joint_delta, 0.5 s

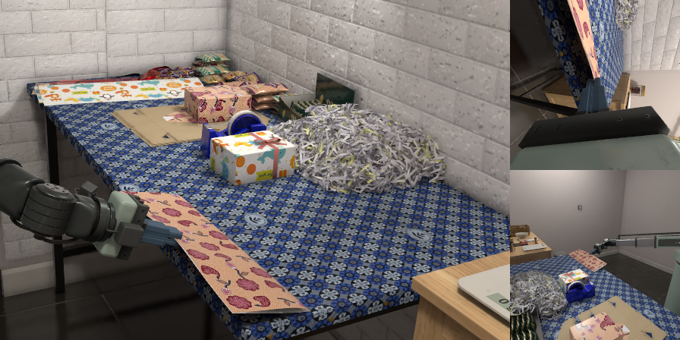R joints 105 81 136 165 68 -61 3, -15 -900 50, 67 -63 -40, 29 -28 92, 2. Camera -983 -1288 597, 90 23 -37, 27 -96 6

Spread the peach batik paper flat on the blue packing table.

R431605527526122389777501
